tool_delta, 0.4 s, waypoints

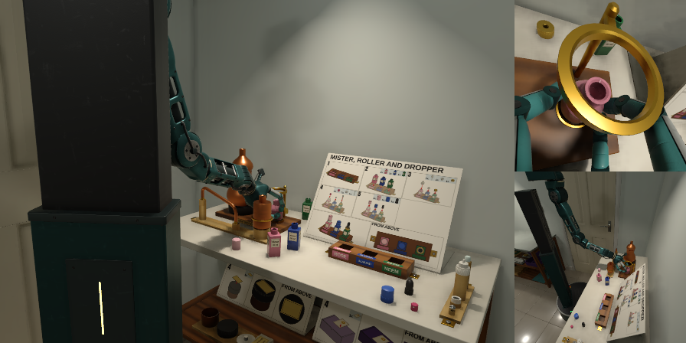R 81 392 1263, 70 63 34, 46 -3 -89, 34, tips 0 -51 154, 10 6 149, -11 6 150. Base. Camera 1251, 0 20 98, 100 -2 0

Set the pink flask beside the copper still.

R492501505498502497485t500510499i497499498m506497497 B500500500
